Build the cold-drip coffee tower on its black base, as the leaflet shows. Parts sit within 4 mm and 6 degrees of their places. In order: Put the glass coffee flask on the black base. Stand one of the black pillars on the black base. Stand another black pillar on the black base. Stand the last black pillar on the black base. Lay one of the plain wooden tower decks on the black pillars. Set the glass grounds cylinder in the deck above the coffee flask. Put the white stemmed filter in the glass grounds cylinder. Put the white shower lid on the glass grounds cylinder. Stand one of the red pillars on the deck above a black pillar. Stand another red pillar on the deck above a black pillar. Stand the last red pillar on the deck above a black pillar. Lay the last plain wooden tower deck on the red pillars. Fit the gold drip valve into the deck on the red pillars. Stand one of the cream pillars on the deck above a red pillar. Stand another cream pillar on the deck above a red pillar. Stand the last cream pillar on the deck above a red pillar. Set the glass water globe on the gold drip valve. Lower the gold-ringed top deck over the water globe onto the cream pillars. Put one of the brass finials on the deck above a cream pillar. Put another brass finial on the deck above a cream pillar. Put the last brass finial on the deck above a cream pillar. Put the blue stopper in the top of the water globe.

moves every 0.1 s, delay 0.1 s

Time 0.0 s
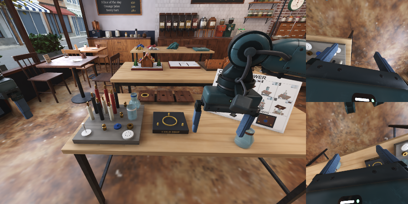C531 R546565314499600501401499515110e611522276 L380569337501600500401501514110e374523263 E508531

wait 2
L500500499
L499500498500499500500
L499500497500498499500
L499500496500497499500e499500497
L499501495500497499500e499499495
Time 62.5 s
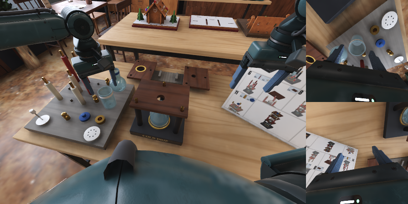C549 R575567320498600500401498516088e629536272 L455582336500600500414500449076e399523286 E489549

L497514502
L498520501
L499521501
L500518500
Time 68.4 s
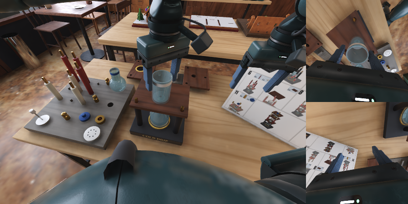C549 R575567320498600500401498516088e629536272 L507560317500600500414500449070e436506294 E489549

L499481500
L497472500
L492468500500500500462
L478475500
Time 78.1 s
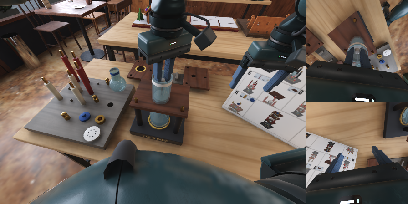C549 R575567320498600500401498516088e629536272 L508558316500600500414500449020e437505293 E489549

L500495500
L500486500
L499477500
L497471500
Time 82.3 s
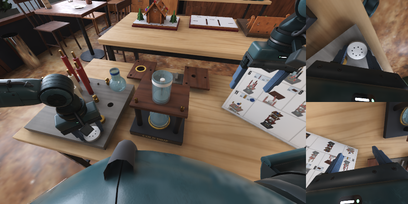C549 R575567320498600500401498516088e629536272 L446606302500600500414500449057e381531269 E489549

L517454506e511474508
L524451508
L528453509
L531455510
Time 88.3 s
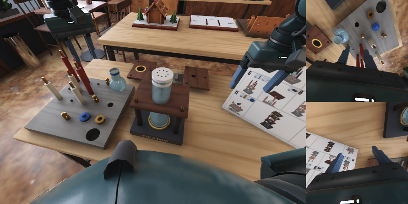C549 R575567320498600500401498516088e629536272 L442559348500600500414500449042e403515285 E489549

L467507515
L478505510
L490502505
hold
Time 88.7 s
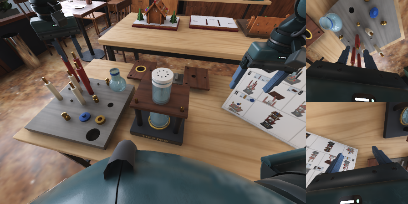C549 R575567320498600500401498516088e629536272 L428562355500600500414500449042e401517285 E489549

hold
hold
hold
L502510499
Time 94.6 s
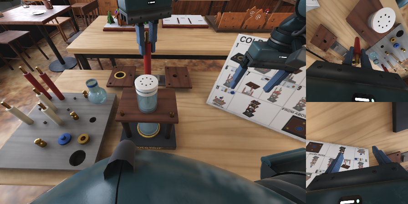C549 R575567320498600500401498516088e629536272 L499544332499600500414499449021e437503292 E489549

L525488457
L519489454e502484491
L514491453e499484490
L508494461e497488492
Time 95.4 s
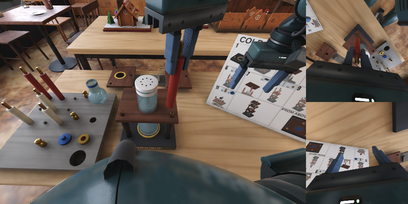C549 R575567320498600500401498516088e629536272 L513538301499600500414499449021e441494287 E489549

hold
hold
L503503496
L506507492
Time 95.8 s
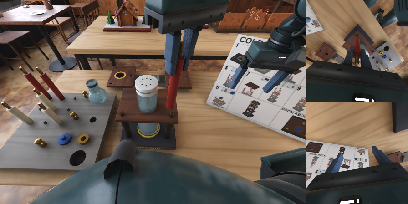C549 R575567320498600500401498516088e629536272 L513538301499600500414499449021e440494287 E489549

L505510493
L501512498
L500513500
L500513500
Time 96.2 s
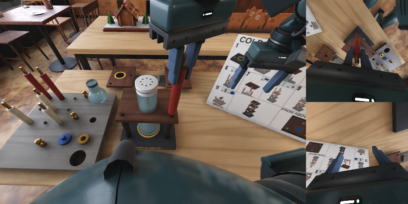C549 R575567320498600500401498516088e629536272 L514542299499600500414499449021e441495288 E489549

L500512500
L500511500
L500507500
hold
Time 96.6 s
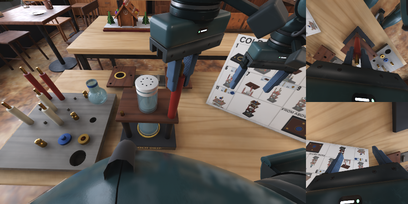C549 R575567320498600500401498516088e629536272 L515547299499600500414499449021e441497289 E489549

hold
L500500500
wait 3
L500500500500500500515
hold
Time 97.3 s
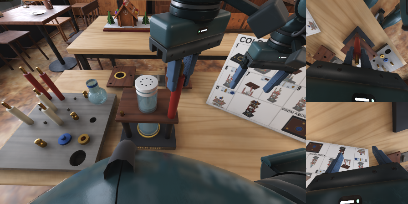C549 R575567320498600500401498516088e629536272 L514546299499600500414499449021e441497289 E489549

hold
hold
L501498500
L501491501
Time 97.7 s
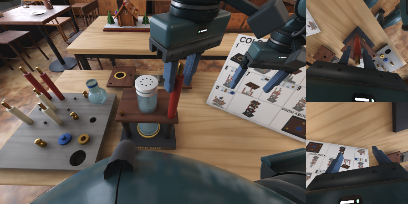C549 R575567320498600500401498516088e629536272 L514546299499600500414499449036e441497289 E489549

L501484501
L500477500
L499471500
L497465501
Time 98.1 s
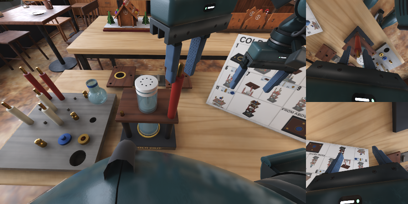C549 R575567320498600500401498516088e629536272 L515539299499600500414499449036e442495288 E489549

L490466504500500500506
L476475510
L462486515e470498496
L453497519
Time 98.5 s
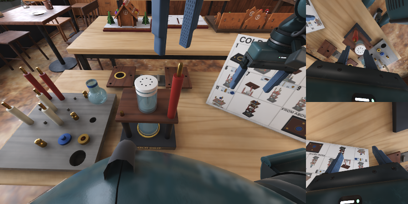C549 R575567320498600500401498516088e629536272 L508526302500600500414500450042e439491285 E489549

L451505519
L450510520e460510495
L450513520e461505489
L451514519e463507489
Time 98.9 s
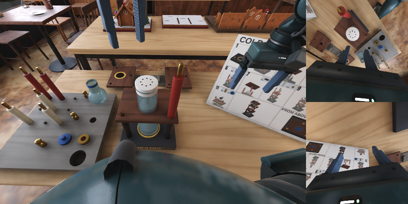C549 R575567320498600500401498516088e629536271 L487529311500600500414500449042e422494284 E489549

L452515518e466513491
L452516519e468517493
L452517519e470517492
L452517519
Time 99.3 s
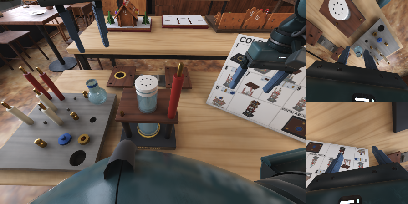C549 R575567320498600500401498516088e629536272 L466535319500600500414500449042e407499280 E489549

L453518519
L453519519
L453519519
L453518518
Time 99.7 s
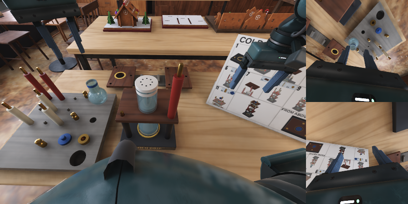C549 R575567320498600500401498516088e629536272 L446543327500600500414500449042e396507276 E489549

L453519518e485512491
L453519519
L453519519
L453519519
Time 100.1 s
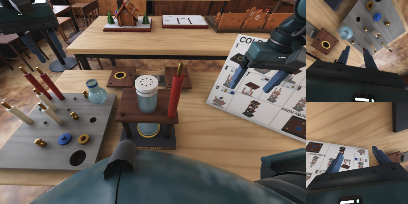C549 R575567320498600500401498516088e629536272 L425551335500600500414500449042e389513273 E489549

L453519518
L453518518500500501500
L456515517
L465511514
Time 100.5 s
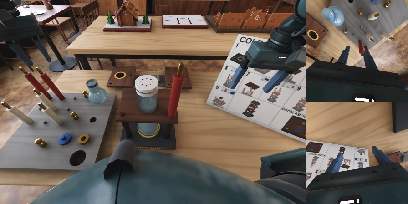C549 R575567320498600500401498516088e629536272 L405559343500600499414500449042e386519272 E489549

L477506510e503499504
L490502505e502497502
hold
L500500500
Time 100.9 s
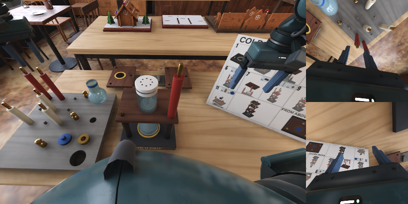C549 R575567320498600500401498516088e629536272 L397562347500600500414500449042e387520273 E489549

hold
hold
L501511499
L501523498
L500532498
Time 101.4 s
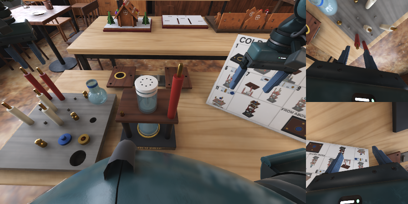C549 R575567320498600500401498516088e629536272 L397565346500600500414500449042e386521273 E489549

L500535499
L500530500
L500521500500501500500
L501511500
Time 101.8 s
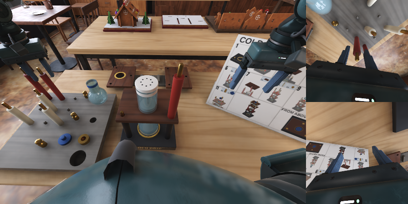C549 R575567320498600500401498516088e629536271 L397578346499600500414499449042e384527272 E489549

hold
hold
L500499500500500500475
hold
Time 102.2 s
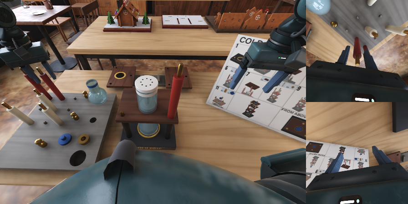C549 R575567320498600500401498516088e629536272 L397580346499600500413499450042e384529272 E489549

hold
hold
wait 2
L500498500
L500489500
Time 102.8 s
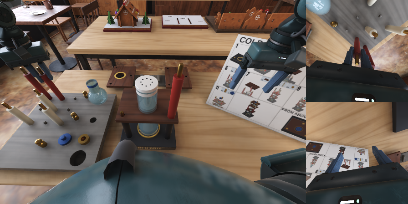C549 R575567320498600500401498516088e629536272 L397580346499600500413499450021e384528272 E489549

L502477500
L511466498e505483502
L522459496e507479502
L533460494e508480502
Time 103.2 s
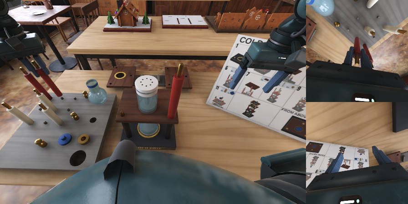C549 R575567320498600500401498516088e629536272 L399571346500600500413500450021e385525272 E489549

L541466492e509483504
L546472491e511485506
L548476490e512487507
L551479490500499499500e514487508
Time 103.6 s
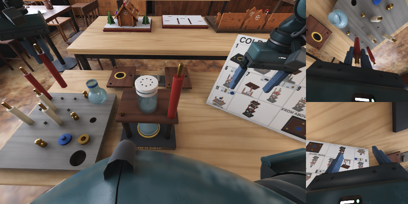C549 R575567320498600500401498516088e629536272 L415556342499600500413499450021e389517274 E489549

L551482490e516487510
L552484490e518487510
L552485490
L553486490
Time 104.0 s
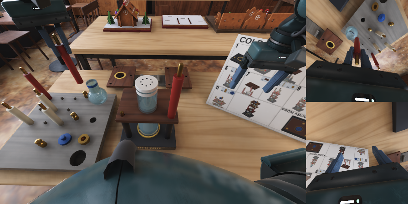C549 R575567320498600500401498516088e629536272 L437548338500600500414500449021e396511278 E489549

L553488489
L553489489
L553490490e530487511
L553491490e533486510
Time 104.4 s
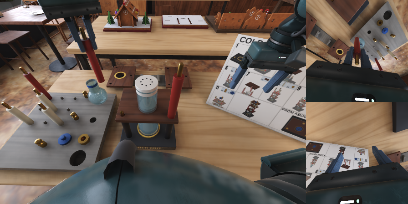C549 R575567320498600500401498516088e629536272 L460542333499600500414499449021e407506284 E489549

L553492489e535489510
L553493489e537491510
L551495490e537492508
L542497492
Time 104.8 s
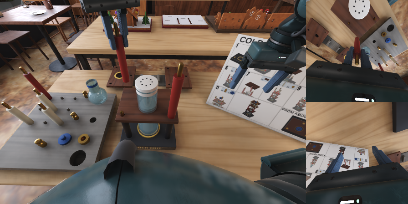C549 R575567320498600500401498516088e629536272 L483539328499600500414499449021e422501288 E489549

L531498494
L516499497
hold
hold
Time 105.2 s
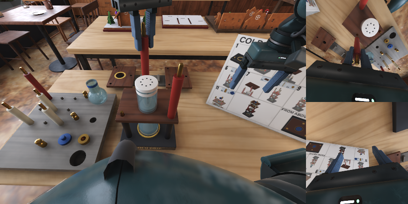C549 R575567320498600500401498516088e629536272 L496538325499600499414499449021e433500290 E489549

hold
L500500500
hold
hold
L503503495
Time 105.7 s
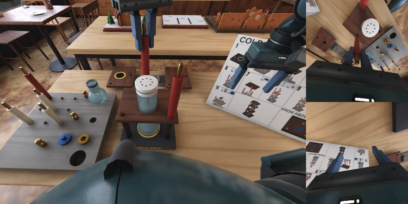C549 R575567320498600500401498516088e629536272 L496538326500600500414499449021e433500290 E489549

L506507491
L504509493
L501511497
L500512500
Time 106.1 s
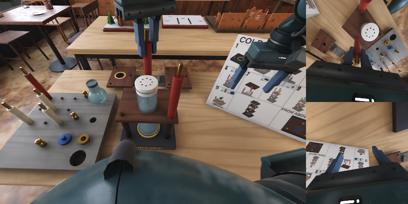C549 R575567320498600500401498516088e629536272 L498541323500600500414499449021e432500290 E489549

L500512501
L500512500
L500511500
hold
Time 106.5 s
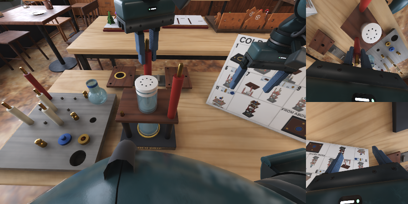C549 R575567320498600500401498516088e629536272 L498546323499600500414499449021e431503292 E489549

L500503500
hold
hold
L500500500
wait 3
L500500500500500500515
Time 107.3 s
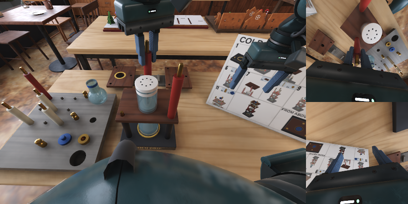C549 R575567320498600500401498516088e629536272 L498547323500600500414499449021e431503292 E489549

hold
hold
hold
L500497501
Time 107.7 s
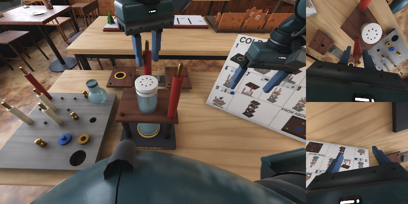C549 R575567320498600500401498516088e629536272 L498547323500600500414499449036e431503292 E489549

L500490501
L501481500
L501475500
L499470500
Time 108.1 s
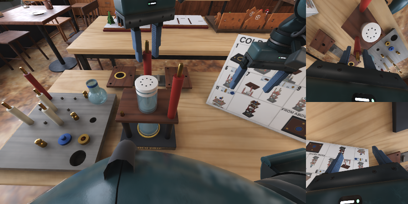C549 R575567320498600500401498516088e629536272 L498543323500600500414500449036e432502291 E489549

L496464501
L487465503500500500506e501482488
L472476505e486482485
L457488508e472492488
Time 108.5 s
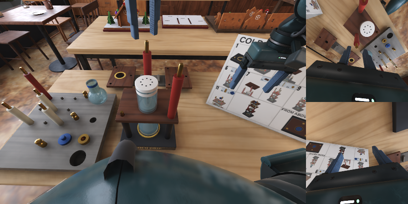C549 R575567320498600500401498516088e629536272 L496528324500600499414500450037e434496288 E489549

L449500510e464503493
L447508511e461509494
L447513511e462511493
L448515510
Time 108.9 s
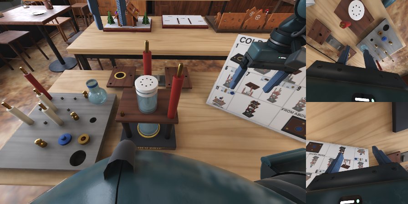C549 R575567320498600500401498516088e629536271 L476527328500600500414500450042e420495284 E489549

L448517510
L448518510
L448519510
L449519510e474514488
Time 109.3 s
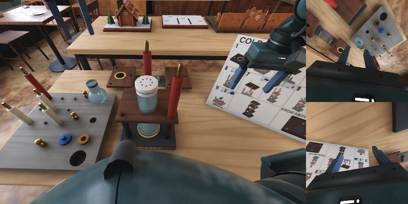C549 R575567320498600500401498516088e629536271 L453534332500600500414500450042e404502280 E489549

L450519510e477512488
L450520510
L449521510
L449521510
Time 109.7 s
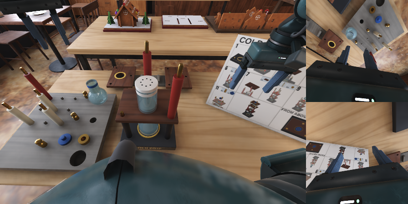C549 R575567320498600500401498516088e629536272 L431543337500600500414500450042e394509275 E489549

L450520510500500501500
L450521510
L450521510e491510494
L449521510e494509497
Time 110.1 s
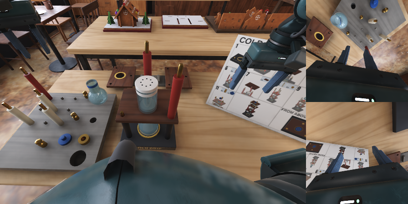C549 R575568320498600500401498516088e629536271 L410552341500600500414500449042e387515272 E489549

L450519510e496510499
L453517509e499509502
L462512507
L475507505
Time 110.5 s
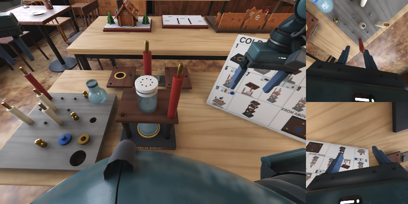C549 R575567320498600500401498516088e629536272 L389560345500600500414500449042e386519272 E489549

L489502503
L497500501
hold
hold
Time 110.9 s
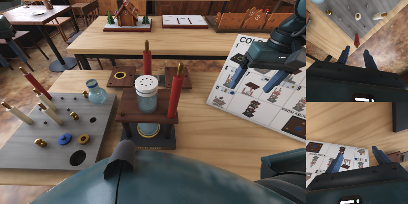C549 R575567320498600500401498516088e629536272 L382562347500600500414500449042e386520273 E489549

hold
L501511500
L501524499
L501534499
L501535500
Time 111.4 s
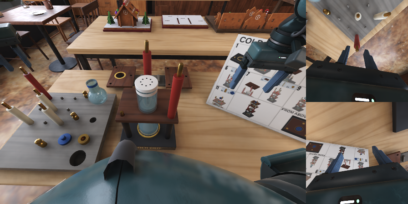C549 R575567320498600500401498516088e629536272 L382568346500600500414500449042e385522272 E489549

L500530500
L500521500
L500511500
hold
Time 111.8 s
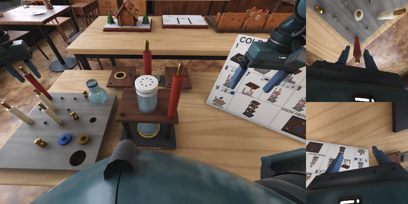C549 R575567320498600500401498516088e629536272 L382580347500600500414500449042e383528272 E489549

hold
L500500500500501500475
hold
L500500500500500500500
hold
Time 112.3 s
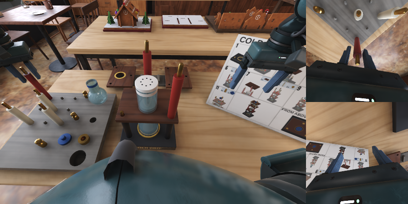C549 R575567320498600500401498516088e629536272 L382580347500600500413500450032e383528272 E489549

hold
hold
L500498500
L500488500e502491501
L502476499
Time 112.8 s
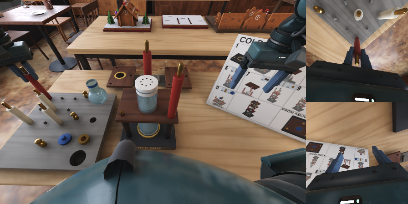C549 R575567320498600500401498516088e629536272 L382580347500600500414500450021e383528272 E489549

L512465495
L524460489
L535463484
L542471481
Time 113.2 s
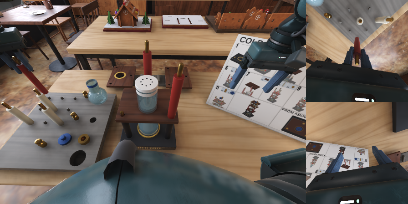C549 R575567320498600500401498516088e629536272 L387567344500600500414500450021e383522270 E489549

L547478479e498487491
L549482478
L550485477
L551487477
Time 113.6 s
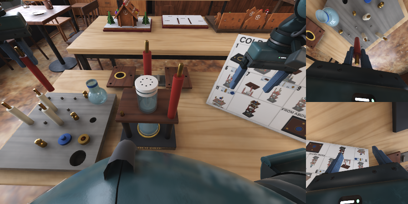C549 R575567320498600500401498516088e629536272 L406556336499600500413499450021e382517266 E489549

L551488477
L552489478500500499500e508487504
L552490478
L552490477
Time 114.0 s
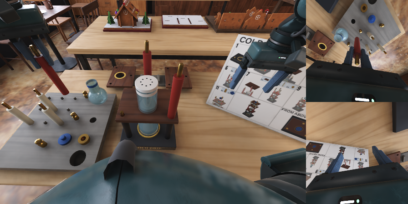C549 R575567320498600500401498516088e629536272 L428551326499600500413500450021e384513267 E489549

L552490477
L551490477
L551489477e522482512
L551488478e526480512
